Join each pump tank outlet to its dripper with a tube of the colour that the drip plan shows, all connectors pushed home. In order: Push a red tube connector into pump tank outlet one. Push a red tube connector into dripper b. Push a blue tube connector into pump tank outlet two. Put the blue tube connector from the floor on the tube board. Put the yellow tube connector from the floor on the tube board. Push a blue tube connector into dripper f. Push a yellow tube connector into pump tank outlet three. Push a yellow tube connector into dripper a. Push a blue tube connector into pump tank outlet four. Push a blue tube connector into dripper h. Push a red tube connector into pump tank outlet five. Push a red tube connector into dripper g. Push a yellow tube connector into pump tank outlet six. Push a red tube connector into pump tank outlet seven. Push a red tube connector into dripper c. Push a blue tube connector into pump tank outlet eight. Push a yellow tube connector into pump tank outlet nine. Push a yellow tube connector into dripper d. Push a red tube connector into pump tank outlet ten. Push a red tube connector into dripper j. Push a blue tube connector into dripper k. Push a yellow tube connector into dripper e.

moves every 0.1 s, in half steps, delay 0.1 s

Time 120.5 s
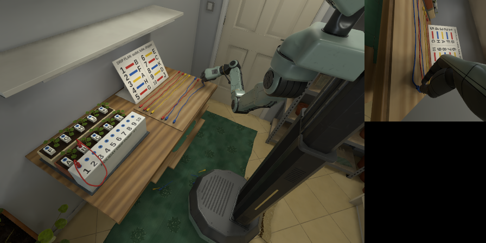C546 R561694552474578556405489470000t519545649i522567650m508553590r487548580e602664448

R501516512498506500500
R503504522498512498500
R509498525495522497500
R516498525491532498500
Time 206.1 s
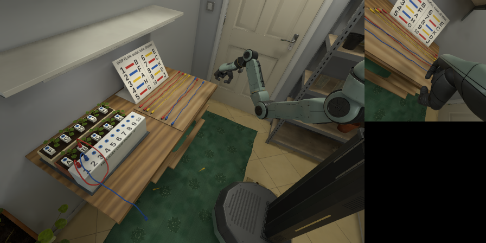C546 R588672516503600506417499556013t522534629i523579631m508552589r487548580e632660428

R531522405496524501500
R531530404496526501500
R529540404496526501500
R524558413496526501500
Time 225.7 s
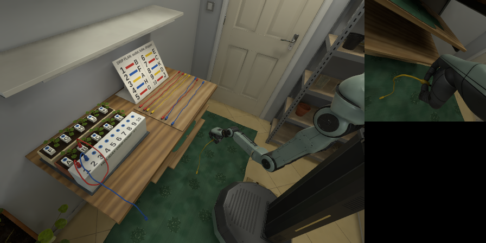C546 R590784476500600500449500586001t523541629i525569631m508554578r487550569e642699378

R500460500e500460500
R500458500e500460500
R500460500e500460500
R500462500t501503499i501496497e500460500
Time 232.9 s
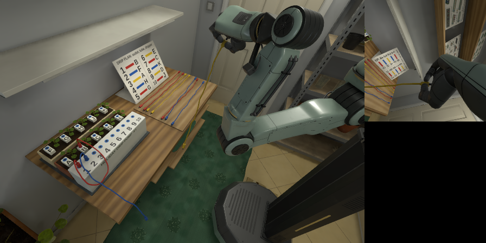C546 R540557398513568572423461550001t523541629i525568631m508554578r487550569e553612342

hold
hold
hold
hold
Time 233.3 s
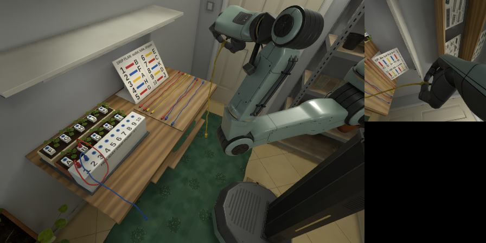C546 R540557398513568572423461550001t523541629i525568631m508554578r487550569e553612342

hold
hold
hold
hold
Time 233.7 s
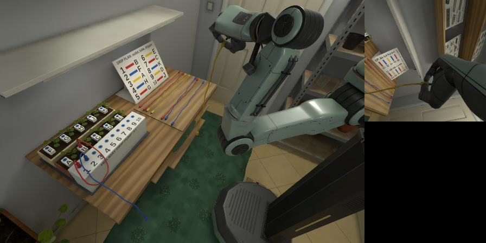C546 R540557398513568572423461550001t523541629i525568631m508554578r487550569e553612342

hold
hold
hold
hold
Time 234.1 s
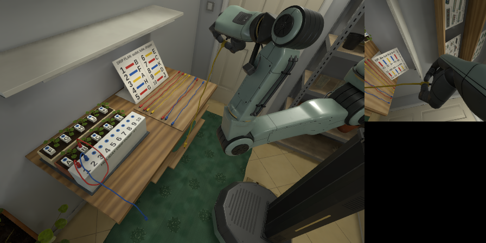C546 R540557398513568572423461550001t523541629i525568631m508554578r487550569e553612342

hold
hold
hold
hold
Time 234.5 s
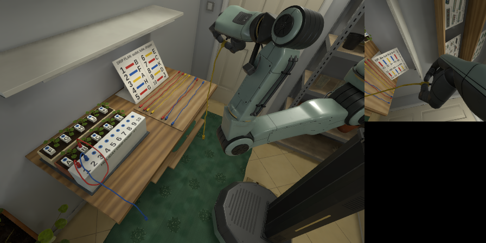C546 R540557398513568572423461550001t523541629i525568631m508554578r487550569e553612342

hold
hold
hold
hold
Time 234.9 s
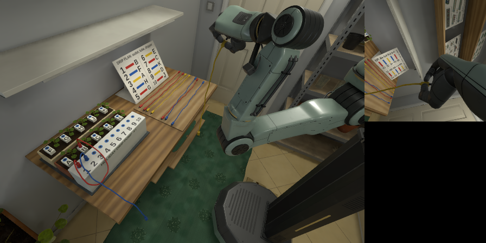C546 R540557398513568572423461550001t523541629i525568631m508554578r487550569e553612342

hold
hold
hold
hold
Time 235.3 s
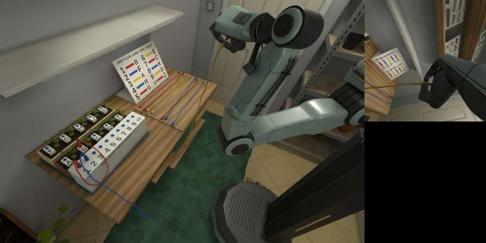C546 R540557398513568572423461550001t523541629i525568631m508554578r487550569e553612342

hold
hold
hold
Rt499504498
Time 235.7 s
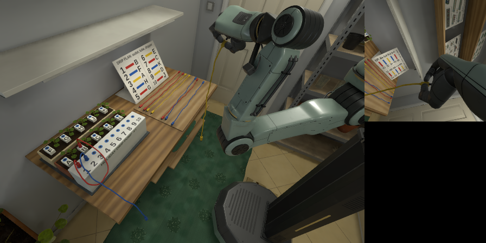C546 R540557398513568572423461550001t523541629i525568631m508554578r487550569e553612342

hold
hold
hold
hold
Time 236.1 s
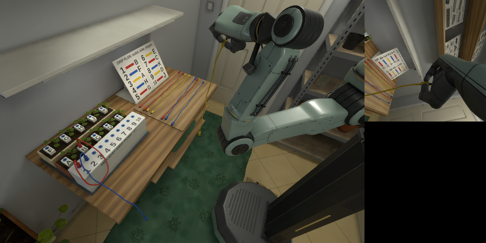C546 R540557398513568572423461550001t522541629i525568631m508554578r487550569e553612342

hold
hold
hold
hold
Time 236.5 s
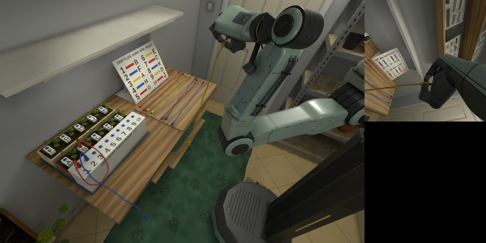C546 R540557398513568572423461550001t522541629i525568631m508554578r487550569e553612342

hold
hold
hold
hold
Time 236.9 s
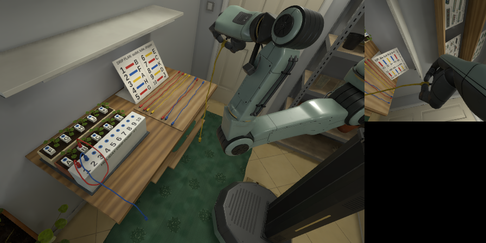C546 R540557398513568572423461550001t522541629i525568631m508554578r487550569e553612342

hold
hold
hold
hold
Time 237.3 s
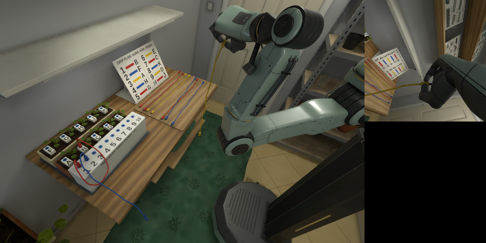C546 R540557398513568572423461550001t522541629i525568631m508554578r487550569e553612342

hold
hold
hold
hold
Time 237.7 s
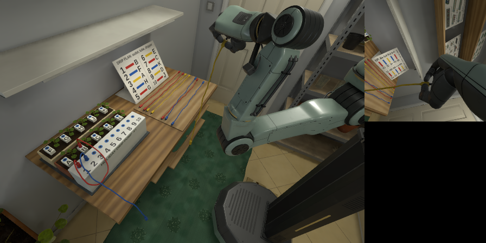C546 R540557398513568572423461550001t522541629i525568631m508554578r487550569e553612342

hold
hold
hold
hold
